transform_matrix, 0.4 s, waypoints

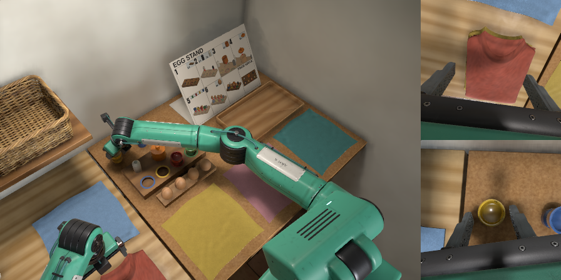R 871 13 68, 46 10 -88, 21 -98 0, 58. L 477 281 169, -1 0 -100, 0 -100 0, 110. Base. Camera 90 266 1070, 44 -43 -79, -69 -72 1
right matrix: 0.863 0.210 0.459 0.871 0.185 -0.978 0.099 0.013 0.470 -0.001 -0.883 0.068; gripper: 0.058
left matrix: 1.000 0.000 -0.008 0.477 0.000 -1.000 0.003 0.281 -0.008 -0.003 -1.000 0.169; gripper: 0.110
base: 0.000 0.000 0.000

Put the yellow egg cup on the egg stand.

right matrix: 0.862 0.209 0.462 0.878 0.184 -0.978 0.100 0.014 0.473 -0.001 -0.881 0.047
